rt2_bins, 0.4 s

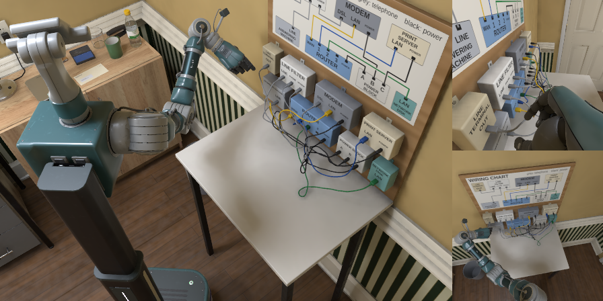R 584 -397 297, 33 -53 -78, -83 -56 3, 17, tips 15 24 124, 15 70 125, 7 44 73, -10 41 65, -21 40 59. Base. Camera -626 -485 1248, 64 11 -76, 8 -99 -8

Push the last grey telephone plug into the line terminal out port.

0 90 177 145 128 128 128 190 128 128 128 128 128 128 127 128 129 128 128 128 128 128 129 128 128 128
